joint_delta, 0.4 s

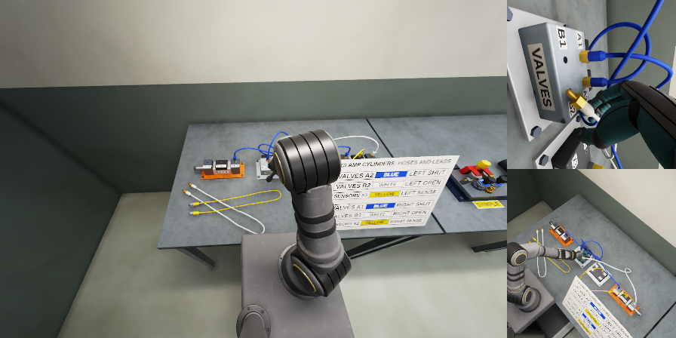R joints -34 24 -26 130 -125 21 108, 489 -25 917, 13 -57 -81, 97 23 0, 17, tips 13 25 104, 20 54 106, 5 54 105. Torso joints 581. Base. Camera 12 155 1543, 59 -3 -81, -6 -100 0

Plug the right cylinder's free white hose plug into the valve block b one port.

R556476521490466423548500t500500500i500500500m501500500 B500500500
